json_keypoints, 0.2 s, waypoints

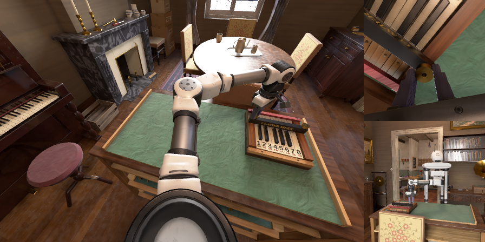R 706 -370 112, 1 0 -100, -56 83 0, 27. Base. Head -1 47. Camera 250 -1 572, 68 -1 -74, -2 -100 0
{"arm": {"points": [704.6, -370.2, 232.3, 718.7, -389.3, 112.4, 692.6, -350.4, 112.3]}, "base": [0.0, 0.0, 0.000], "head": [-0.018, 0.829]}

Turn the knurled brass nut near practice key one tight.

{"arm": {"points": [704.4, -371.5, 232.7, 697.5, -387.9, 112.6, 711.6, -353.7, 112.8]}, "base": [0.2, 0.0, 0.000], "head": [-0.015, 0.827]}
